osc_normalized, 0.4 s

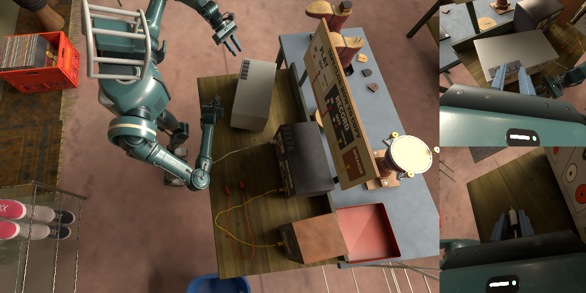R 360 103 16, 12 79 -60, 99 -15 0, 26. L 463 230 270, 60 -55 -58, -68 -74 0, 26. Base. Camera 385 -591 1215, 0 35 -94, 100 1 0

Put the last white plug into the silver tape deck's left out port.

[-0.001, 0.001, 0.011, -0.005, -0.005, 0.001, 1.00, 0.000, 0.000, 0.000, 0.000, 0.000, 0.000, 0.52, 0.000, 0.000, 0.000]
